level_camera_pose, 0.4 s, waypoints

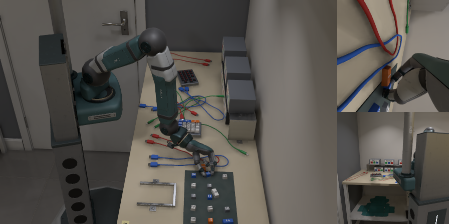R 157 1170 1165, 22 61 -76, 96 0 28, 5, tips 15 32 125, 15 61 126, 6 44 74. Base. Camera 1184, 0 60 80, 100 0 0
R539793541522561424596500528005t500500500i500500500m500500500 B500500500

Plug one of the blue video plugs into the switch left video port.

R539792541523562424596500529000t501503499i501496499m500500497
